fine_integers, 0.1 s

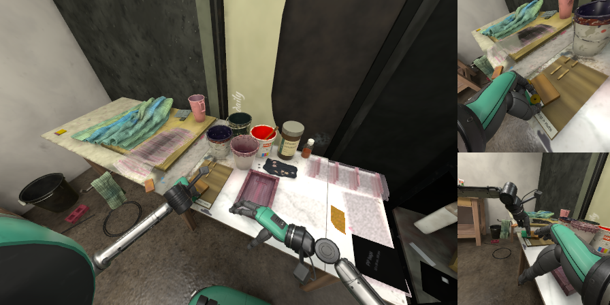R 329 61 93, -13 70 -70, 61 61 50, 96, tips 15 -12 123, 21 106 124, 4 106 125, -13 107 122, -28 104 102. L 434 279 46, 33 -18 -93, -49 -87 0, 10, tips 16 -30 123, 16 -64 125, 7 -45 63, -10 -43 56, -22 -42 51. Base. Camera 141 26 594, 69 23 -69, 29 -96 -4
32929,6096,9264,-7766,-24838,-9674,9600,1497,-1205,12306,2110,10567,12423,396,10634,12532,-1253,10671,12162,-2812,10438,10221,43376,27946,4568,28944,-7626,5643,965,1551,-2973,12347,1563,-6399,12465,682,-4477,6301,-1031,-4299,5567,-2185,-4163,5117,0,0,0

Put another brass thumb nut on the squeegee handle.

32889,6082,9292,-7761,-24849,-9676,9600,1492,-1200,12307,2112,10562,12425,393,10631,12533,-1256,10666,12164,-2813,10435,10224,43375,27951,4618,28944,-7631,5659,0,1602,-3777,12145,1637,-5617,12264,679,-4428,6368,-1067,-4253,5581,-2113,-4074,5206,-10,20,1
